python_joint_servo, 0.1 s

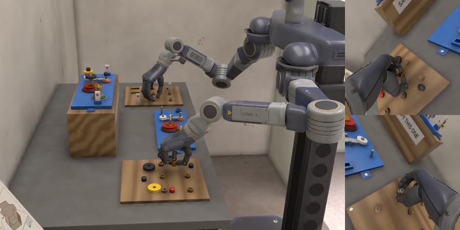R joints 61 52 -56 99 60 -86 -14, 507 -273 22, 0 0 -100, 86 50 0, 25, tips 15 27 124, 24 67 125, 6 67 126, -10 40 67, -21 39 60. L joints 81 89 -96 108 77 -49 16, 473 313 17, 0 0 -100, -97 26 0, 4, tips 18 -32 106, 19 -59 108, 6 -44 68, -10 -40 60, -21 -40 54. Torso joints 486. Base. Camera 588 1461 693, -9 -91 -40, -100 9 2
right.servo_j([1.062, 0.902, -0.978, 1.722, 1.043, -1.499, -0.242])
right.gripper.move(0.025)
right.move_thumb(0.015, 0.027, 0.124)
right.move_index(0.024, 0.067, 0.125)
right.move_middle(0.006, 0.067, 0.126)
right.move_ring(-0.010, 0.040, 0.067)
right.move_little(-0.021, 0.039, 0.060)
left.servo_j([1.414, 1.550, -1.675, 1.882, 1.348, -0.848, 0.279])
left.gripper.move(0.004)
left.move_thumb(0.018, -0.032, 0.106)
left.move_index(0.019, -0.059, 0.108)
left.move_middle(0.006, -0.044, 0.068)
left.move_ring(-0.010, -0.040, 0.060)
left.move_little(-0.021, -0.040, 0.054)
torso.move(0.486)
base.move(0.000, 0.000, 0.000)

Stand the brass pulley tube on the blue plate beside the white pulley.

right.servo_j([1.064, 0.897, -0.981, 1.721, 1.039, -1.495, -0.246])
right.move_ring(-0.010, 0.040, 0.066)
left.servo_j([1.393, 1.617, -1.599, 1.907, 1.411, -0.906, 0.320])
left.gripper.move(0.001)
left.move_thumb(0.018, -0.033, 0.106)
left.move_index(0.019, -0.056, 0.107)
left.move_middle(0.006, -0.044, 0.067)
left.move_ring(-0.010, -0.041, 0.060)
left.move_little(-0.021, -0.041, 0.054)
torso.move(0.488)
